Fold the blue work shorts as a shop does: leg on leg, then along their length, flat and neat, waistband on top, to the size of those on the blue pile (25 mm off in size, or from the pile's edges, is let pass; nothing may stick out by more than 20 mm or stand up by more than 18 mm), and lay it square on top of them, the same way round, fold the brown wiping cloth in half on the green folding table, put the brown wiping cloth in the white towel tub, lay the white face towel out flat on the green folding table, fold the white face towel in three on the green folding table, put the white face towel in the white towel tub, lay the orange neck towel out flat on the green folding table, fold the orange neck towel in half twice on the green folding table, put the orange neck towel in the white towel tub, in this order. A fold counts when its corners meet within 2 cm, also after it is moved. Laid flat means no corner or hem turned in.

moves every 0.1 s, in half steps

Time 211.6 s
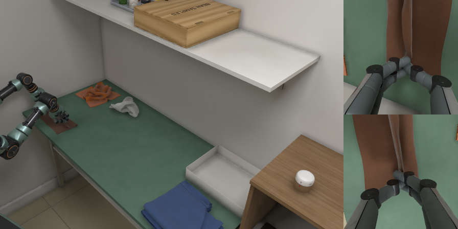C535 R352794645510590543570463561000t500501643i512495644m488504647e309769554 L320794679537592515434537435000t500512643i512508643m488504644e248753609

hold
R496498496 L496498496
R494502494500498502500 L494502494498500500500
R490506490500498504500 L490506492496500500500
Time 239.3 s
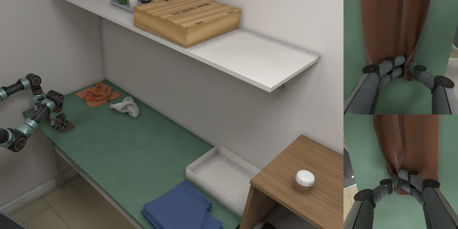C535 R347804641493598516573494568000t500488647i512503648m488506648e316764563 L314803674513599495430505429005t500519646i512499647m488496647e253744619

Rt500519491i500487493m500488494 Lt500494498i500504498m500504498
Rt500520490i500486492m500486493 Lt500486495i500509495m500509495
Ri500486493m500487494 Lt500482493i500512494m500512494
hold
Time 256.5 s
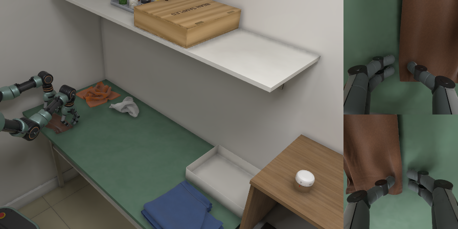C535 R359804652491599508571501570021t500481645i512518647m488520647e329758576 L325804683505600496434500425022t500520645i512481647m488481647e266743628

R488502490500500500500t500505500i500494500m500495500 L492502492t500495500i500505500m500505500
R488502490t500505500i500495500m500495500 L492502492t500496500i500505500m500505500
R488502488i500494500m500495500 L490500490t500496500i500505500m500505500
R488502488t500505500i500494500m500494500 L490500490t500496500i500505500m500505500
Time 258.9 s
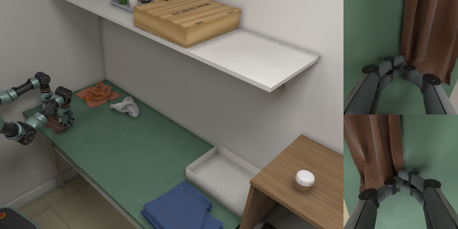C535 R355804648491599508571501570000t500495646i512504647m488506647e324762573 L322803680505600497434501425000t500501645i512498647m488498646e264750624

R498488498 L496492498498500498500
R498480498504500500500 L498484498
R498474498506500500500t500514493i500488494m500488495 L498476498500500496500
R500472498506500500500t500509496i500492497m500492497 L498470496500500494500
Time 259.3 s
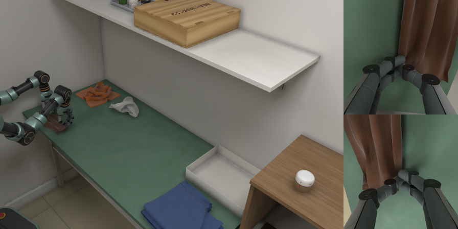C535 R354801648491599511571499570000t500495646i512504647m488506647e323763573 L322801680507600496434501425000t500499644i512500646m488499646e264750623

R500472498506500502500t500508496m500493497 L498470496500500494500
R498472498506500502500 L498470500500500496500
R498474498504500500500 L498472500500500496500
R498476498504500500500 L498476500500500496500
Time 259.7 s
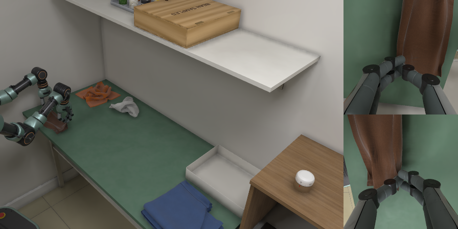C535 R354795648490598515571496570000t500495646i512504647m488506647e324763572 L322795679510599496434503425000t500499644i512500646m488499646e263751623

R500480498504500500500 L498482498500500496500
R500486498 L500484498
R500492498502500500500
Lt500506501i500496500m500497501
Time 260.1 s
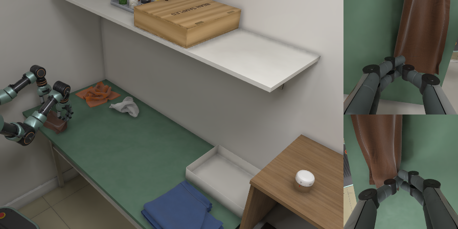C535 R355792648490598517571495570000t500495646i512504647m488506647e324763572 L322792680512599496434505425000t500499644i512500646m488499646e263751623

R498498498 L498498498
Li500497500m500497501
Lm500498500
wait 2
Lt500503501
Lt500504501m500498501
hold
Lt500504501
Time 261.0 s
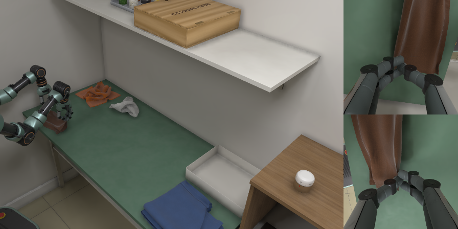C535 R354792648490598517571495570000t500495646i512504647m488506647e324763572 L322792679512599496434505425000t500502643i512498646m488498646e263751623

hold
Lt500503500
hold
Lt500504501i500496501m500496501
L500500500500502500500t500512502i500489502m500488502
L502504502t500522502i500479502m500478502
L504508504500504502500t500524502i500479501m500478501
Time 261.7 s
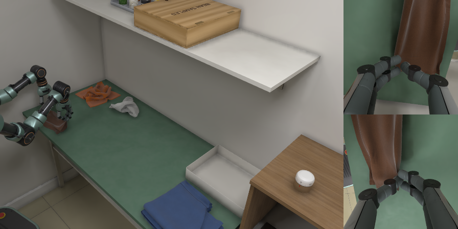C535 R354792648490598517571495570000t500495646i512504647m488506647e324763572 L322793680512599495433505426007t500512644i512489647m488489647e263750624

L506510504500504504500i500484500m500484500
L508514506500504504500t500507501i500492500m500492500
L506516504500506504500t500501501i500497500m500497500
L502514502502506504500
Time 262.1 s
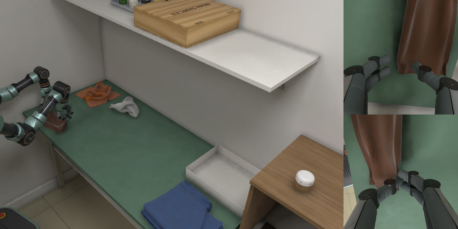C535 R354792648490598517571495570000t500495646i512504647m488506647e324763572 L324796681509599495430502428037t500528645i512474647m488474647e264747626

L502514500502504502500m500501500
L502516500500504502500t500499500i500501500
L500518500t500499500
L498516498502502502500
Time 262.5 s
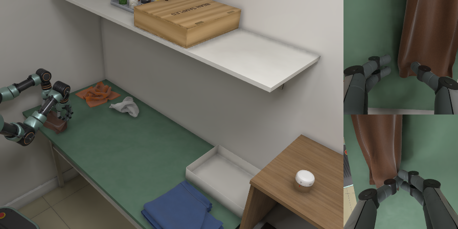C535 R354792648490598517571495570000t500495646i512504647m488506647e324763572 L324799682507600495428501430035t500527645i512475647m488475647e265745627

L498516498t500499500m500501500
L500516498t500499500i500501499
L498512498502500502500
L498508498
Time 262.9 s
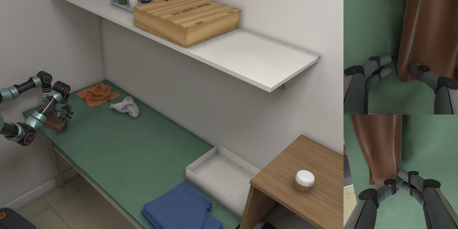C535 R354792648490598517571495570000t500495646i512504647m488506647e324763572 L324803682506600496428501431033t500525645i512476647m488475647e265745627

hold
L498502498
hold
hold
Lt500495500i500504500m500506499
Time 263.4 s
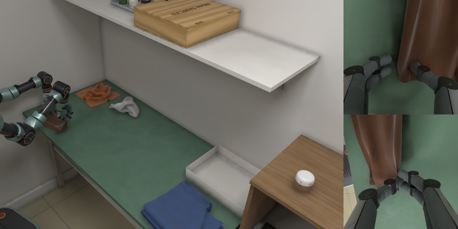C535 R354792647490598517571495570000t500495646i512504647m488506647e324763572 L324804682505600496428501431033t500525645i512476646m488476647e265745627

hold
Li500504500m500506500
Lt500501500i500504500m500505500
Li500504500m500504500
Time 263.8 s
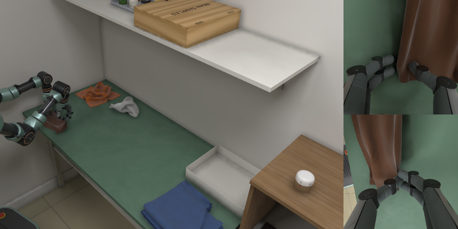C535 R354792647490598517571495570000t500495646i512504647m488506647e324763572 L324804682505600496428501431025t500523646i512481646m488482647e265745627

Li500504500m500505500
Li500504500m500505500
Li500504500m500505500
Li500504500m500505500
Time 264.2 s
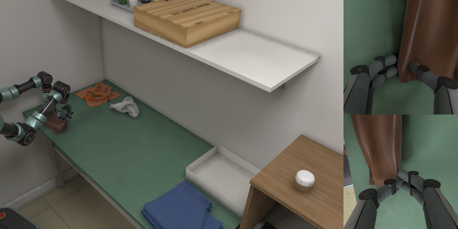C535 R354792648490598517571495570000t500495646i512504647m488506647e324763572 L324804682505600496428501431021t500524645i512485646m488487647e265745627

Li500504500m500505500
Li500504500m500505500
Li500505500m500505500
Li500505500m500506500
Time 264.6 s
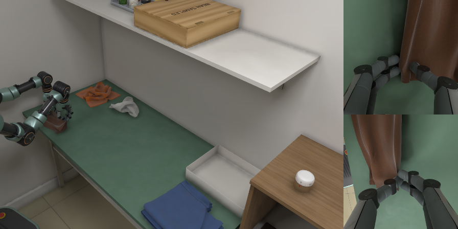C535 R354792647490598517571495570000t500495646i512504647m488506647e324763572 L324804682505600496428501431017t500525645i512489646m488492647e265745627

Li500505500m500506500
Li500505500m500506499
Li500505500m500506499
Li500505500
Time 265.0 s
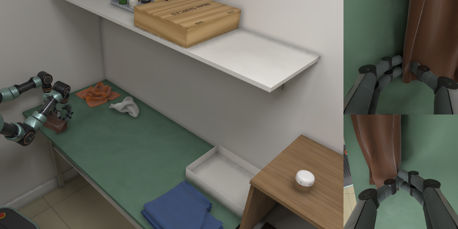C535 R355792647490598517571495570000t500495646i512504647m488506647e324763572 L324804682505600497428501431012t500525645i512495647m488497647e265745627

Lt500498499i500501499m500502499
Lt500491498i500505497m500506497
Lt500485496i500509495m500510495
L498500496t500484494i500510495m500511494
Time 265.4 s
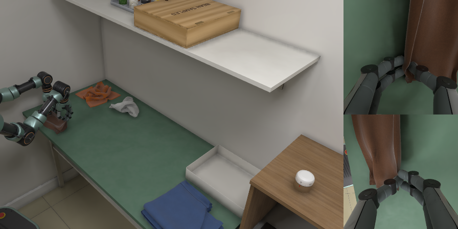C535 R354792648490598517571495570000t500495646i512504648m488506647e324763572 L324804682505600496428501431001t500519644i512501644m488502645e265745627

L496500496t500487495i500508496m500509495
L496498496m500509496
L494498494
L494498494
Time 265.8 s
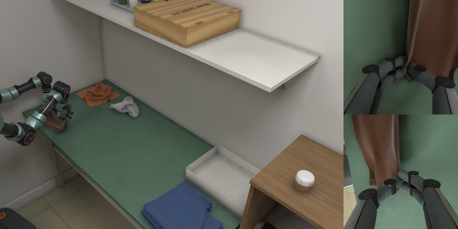C535 R354792648490598517571495570000t500495646i512504648m488506647e324763572 L324804681505600496428501431000t500518644i512502644m488503645e265746626

L494498494
L494498494i500508497
Lm500509495
L494498496
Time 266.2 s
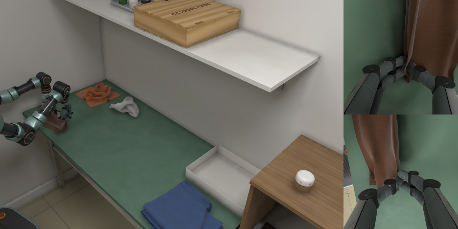C535 R354792648490598517571495570000t500495646i512504648m488506647e324763572 L323804681505600496428501431000t500518644i512502644m488503645e264748625

L494498494
L494498494t500488495
L494498496
L496498496
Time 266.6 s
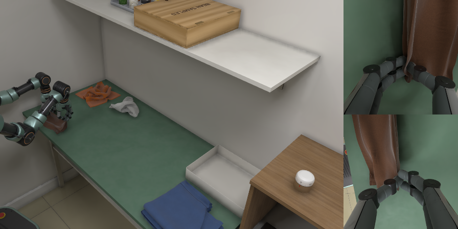C535 R354792648490598517571495570000t500495646i512504648m488506647e324763572 L322804680505600496428501431000t500518644i512502644m488503645e264749624

hold
hold
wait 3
L496494498
L496488498500500498500
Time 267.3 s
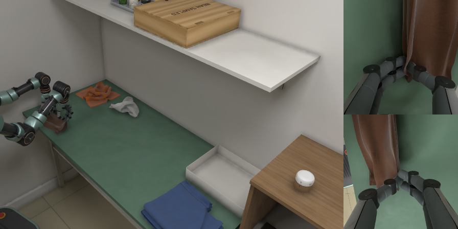C535 R354792648490598517571495570000t500495646i512504648m488506647e324763572 L322804680505600496428501431000t500518644i512502644m488503645e264750624

L498482498500500496500
L496476498498500496500
L496472498498500494500
L498468498500498494500
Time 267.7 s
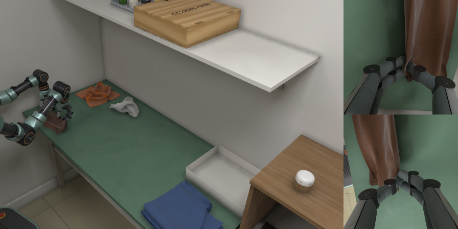C535 R354792648490598517571495570000t500495646i512504648m488506647e324763572 L322799680509599496428503431000t500518644i512502644m488503645e263751623

L498470498500498496500
L498474498498500496500
L496480500498500496500
L498484500
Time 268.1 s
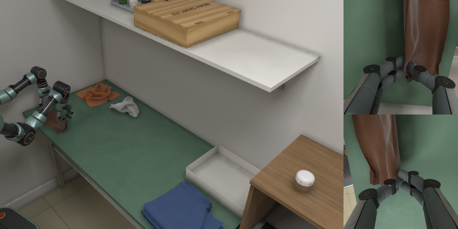C535 R354792648490598517571495570000t500495646i512504648m488506647e324763572 L321794680512599495429505430000t500518644i512502644m488503645e263751623

L498492498
hold
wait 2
R498496498 L498496498
R498486498e502486502 L498486498e500488502
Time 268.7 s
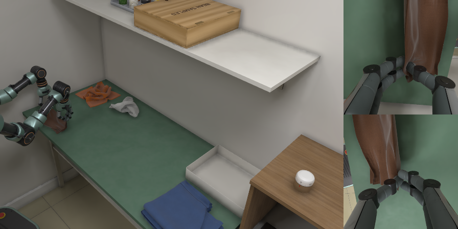C535 R354792648490598517571495570000t500495646i512504648m488506647e324763572 L321793680512599495429505430000t500518644i512502644m488503645e263751623

R500472498e502470502 L498470498e500472502
R500458498e504458502 L500458498e500460502
R498448498e504454504 L498448498e500454504
R498450498e502454504 L498450498e500456504
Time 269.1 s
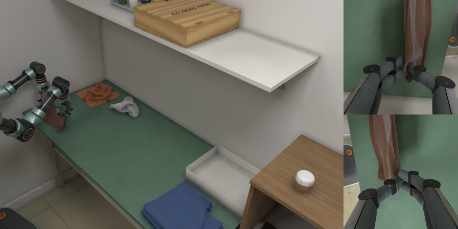C535 R354783648490598517571495570000t500495646i512504648m488506647e324755573 L321785679512599495429505430000t500518644i512502644m488503645e263744623

R498456498e502456502 L498456498e500456504
R500456498e502456502 L498456498e500456504
R500456498e504456502 L500456498e500456504
R498458498e502458502 L500458498e500458504
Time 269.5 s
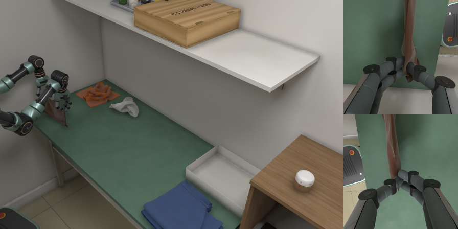C535 R355774648490598517571495570000t500495646i512504648m488506647e324746573 L322775680512599495429505430000t500518644i512502644m488503645e263734624

R498462498e502460502 L498462498e498460502
R498460498e502458502 L498460498e498460502
R500460498e504458502 L498460498e498460502
R500458498e502458502 L498458498e500458504
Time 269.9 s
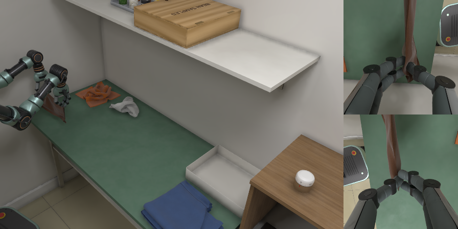C535 R354765648490598517571495570000t500495646i512504648m488506647e324738573 L321767680512599495429505430000t500518644i512502644m488503645e263726623

R498464498e502460500 L498464498e498460502
R498478498e500468498 L498478498e498466502
hold
hold
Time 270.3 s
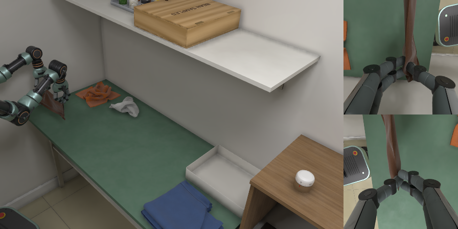C535 R354761647490598517571495570000t500495646i512504648m488506647e324731572 L321762679512599495429505430000t500518644i512502644m488503645e263720623

hold
hold
hold
hold
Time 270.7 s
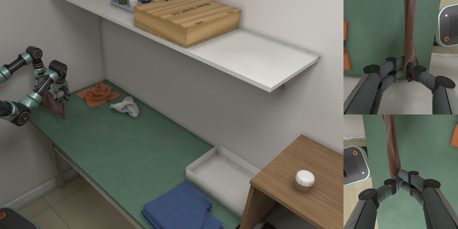C535 R355761648490598517571495570000t500495646i512504648m488506647e324732572 L321762680512599495429505430000t500518644i512502644m488503645e263720623

hold
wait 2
R498496498502498500500 L496494498500498496500
R496494498502496500500 L494492496500496494500
R496490500504494500500 L488490492500494494500
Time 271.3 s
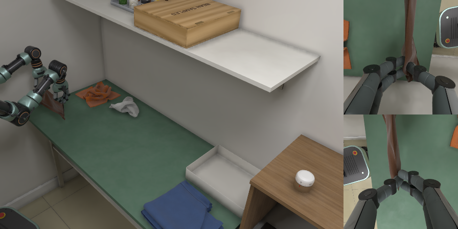C535 R354760648490598518570494572000t500495646i512504648m488506647e323732572 L321762679515599495430507428000t500518644i512502644m488503645e262721623

R494486500508490500500 L486486490500492492500
R494486500508490500500 L484484490498492490500
R494486500508488502500 L482482488498490490500
R494484502510488502500 L480482488498490488500
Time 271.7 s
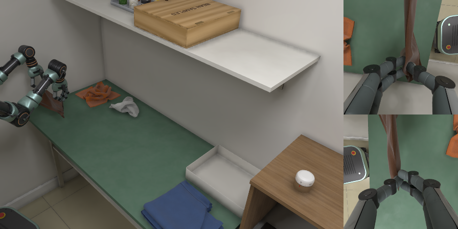C535 R353757648487596523563490577000t500495646i512504647m488506647e324732571 L318758677522597496436511424000t500518644i512503644m488503645e259726620

R494484500510488502500 L480482488498490488500
R492484500508488500500 L482482488498490488500
R494486500508488500500 L482482488498490488500
R494488500508488502500 L482484490498492490500
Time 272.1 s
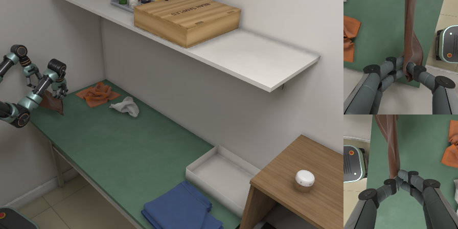C535 R352755649484595528556485581000t500495646i512503647m488506647e324733570 L314755675532595496444516419000t500518644i512503644m488503645e254731617

R494488500508490502500 L486486490498492492500
R496490500506492500500 L490488492500494492500
R498492500504496500500 L492490494500496494500
hold
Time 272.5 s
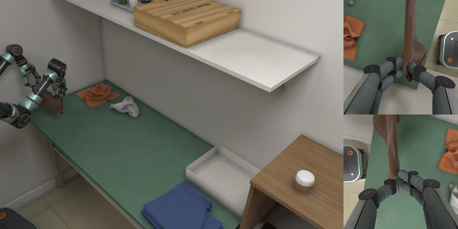C535 R351753649482593531553482583000t500495646i512503647m488506647e325733570 L312753674536593497448518417000t500518644i512503644m488503645e252733615

hold
hold
hold
hold
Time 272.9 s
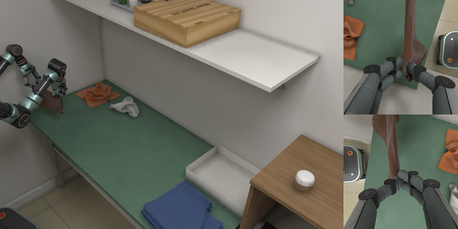C535 R351753649482593531553482583000t500495646i512503647m488506647e325733570 L312753674536593497448518417000t500518644i512503644m488503645e252733615

B500499500
B501496499
B502490498
B503484497
